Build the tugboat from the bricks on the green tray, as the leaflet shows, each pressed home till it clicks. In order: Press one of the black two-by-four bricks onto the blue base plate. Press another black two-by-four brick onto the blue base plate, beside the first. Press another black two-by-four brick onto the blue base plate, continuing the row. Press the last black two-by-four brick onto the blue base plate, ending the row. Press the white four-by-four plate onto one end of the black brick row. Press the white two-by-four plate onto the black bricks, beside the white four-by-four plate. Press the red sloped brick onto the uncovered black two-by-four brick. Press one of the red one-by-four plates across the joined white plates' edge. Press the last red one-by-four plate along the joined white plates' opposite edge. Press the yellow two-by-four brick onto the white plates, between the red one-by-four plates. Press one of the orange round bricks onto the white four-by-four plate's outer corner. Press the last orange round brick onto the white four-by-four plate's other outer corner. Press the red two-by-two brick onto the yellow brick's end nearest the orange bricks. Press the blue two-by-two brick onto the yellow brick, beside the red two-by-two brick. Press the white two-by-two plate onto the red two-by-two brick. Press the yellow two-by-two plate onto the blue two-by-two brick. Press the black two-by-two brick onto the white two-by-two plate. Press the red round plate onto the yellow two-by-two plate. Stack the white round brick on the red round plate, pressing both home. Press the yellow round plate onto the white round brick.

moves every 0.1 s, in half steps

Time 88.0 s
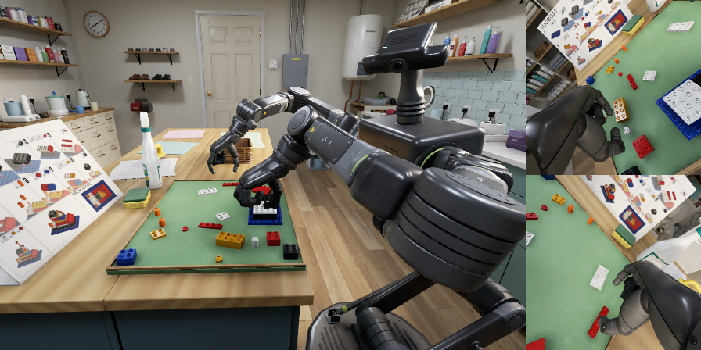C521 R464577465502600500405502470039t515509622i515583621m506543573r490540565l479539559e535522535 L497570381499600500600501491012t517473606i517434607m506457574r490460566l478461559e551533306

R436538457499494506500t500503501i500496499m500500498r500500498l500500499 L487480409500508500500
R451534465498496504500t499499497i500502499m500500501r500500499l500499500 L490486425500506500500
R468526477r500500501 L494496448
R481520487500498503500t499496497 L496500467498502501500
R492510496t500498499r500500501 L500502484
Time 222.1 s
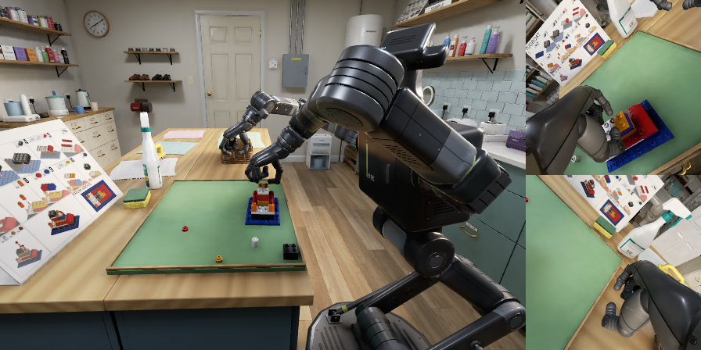C521 R474568484496600499402496479012t518528606i517566607m506543574r490540566l479539560e550533550 L501573427496600500600504493012t517472605i518434607m507456565r490458558l478459552e536503349

L511474463501528502500i499499501m500500506r500503505l500501504
L512480446500540500500m500500506r500501505l500501503
L516490435500550500500m500501505r500501504l500500502
L520500427500558500500r500499503
L520504421500562500500m500500502r500500502l501500502e554550377
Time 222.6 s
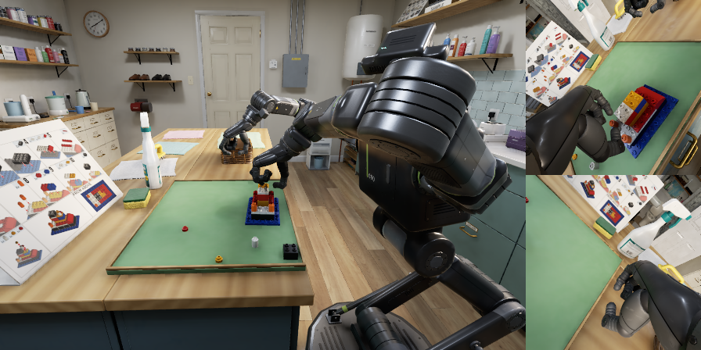C521 R474568484496600499402496478012t518528606i517566607m506543574r490540566l479539560e550533550 L505570412496600502589504455012t517472606i517433608m507457573r490459564l478460557e544508326

L521510418500564500500r500500502e560558388
L522514420500564500500l500500502e562564399
L522520417500566500500l500500502e562570412
L521520418500566500500e559566428
L521522418500566500500
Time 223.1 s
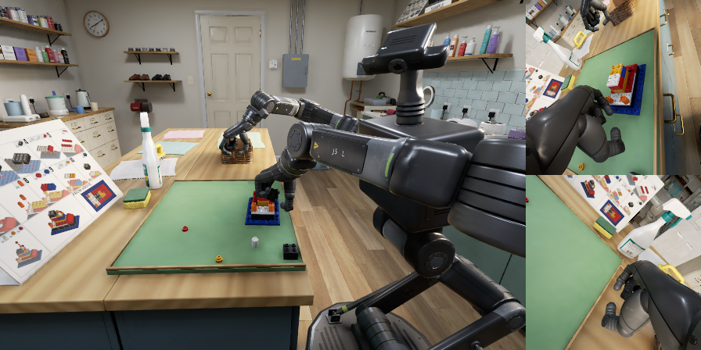C521 R474568484496600499402496478012t518528606i517566607m506543574r490540566l479539560e550533550 L510575392498600504552505415013t517472606i517433608m507456574r490460566l479461559e559523302

L520524421500564500500
L520524427500560500500
L518524433500556500500
L515524443499546498500
L511522454499538498500
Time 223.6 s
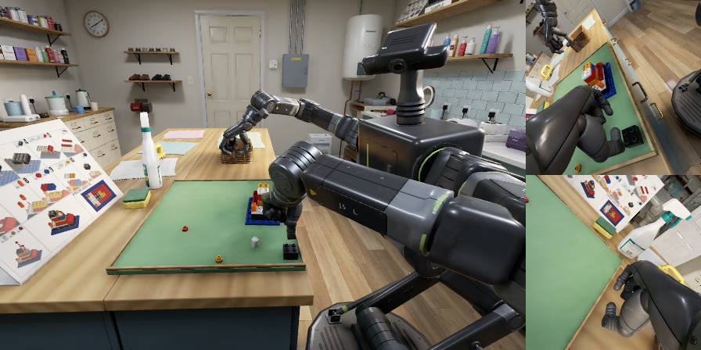C521 R474568484496600499402496479012t518528606i517566607m506543574r490540566l479539560e550533550 L515581376500600505509505401013t517472606i517433608m507456574r490460566l479461559e568536295

L509518470498526501500
L507514481498518501500
L505508491
hold
hold
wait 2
